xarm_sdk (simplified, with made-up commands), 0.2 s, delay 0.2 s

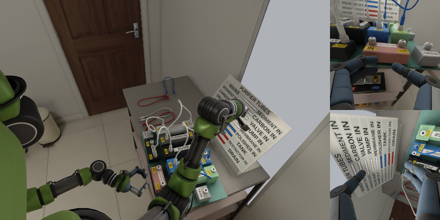R 707 -120 1186, 47 3 -88, -86 26 -44, 87, tips 0 -53 146, 12 51 146, -12 51 147. L 371 44 887, 85 -46 -25, -47 -88 0, 27, tips 0 22 129, 12 -21 131, -12 -21 130. Base. Camera 152 -313 1757, 49 53 -70, 74 -67 1
right.set_servo_cartesian([707.0, -119.8, 1186.3, -153.4, 8.5, -102.3])
right.set_gripper_position(587)
right.move_thumb(0.0, -52.8, 145.8)
right.move_index(11.5, 51.4, 146.4)
right.move_middle(-11.5, 51.3, 146.5)
left.set_servo_cartesian([371.4, 44.1, 886.7, 179.3, -75.2, -27.5])
left.set_gripper_position(180)
left.move_thumb(0.0, 22.3, 129.4)
left.move_index(11.5, -21.4, 130.6)
left.move_middle(-11.5, -21.4, 130.2)
base.move(0.0, 0.0, 0.0)

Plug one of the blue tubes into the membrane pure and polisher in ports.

right.set_servo_cartesian([706.6, -119.8, 1186.2, -153.4, 8.5, -102.3])
right.set_gripper_position(581)
right.move_thumb(0.0, -53.0, 145.7)
right.move_index(11.5, 51.2, 146.8)
right.move_middle(-11.5, 51.2, 146.6)
left.set_servo_cartesian([391.5, 35.9, 881.4, 179.5, -75.1, -26.5])
left.set_gripper_position(182)
left.move_thumb(0.0, 23.0, 129.5)
left.move_index(11.5, -21.8, 130.8)
left.move_middle(-11.5, -21.8, 130.3)
